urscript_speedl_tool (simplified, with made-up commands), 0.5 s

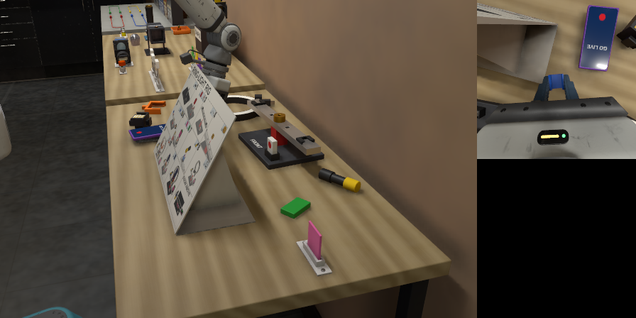R -110 444 1141, -31 92 -23, -58 1 82, 27. Base. Camera 1220, -1 44 90, 100 2 0

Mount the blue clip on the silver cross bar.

speedl(in_tool([-0.010, 0.008, -0.062, 0.29, -0.06, -0.64]), a=5)
rq_move(209)
set_base([0.000, 0.000, 0.000])
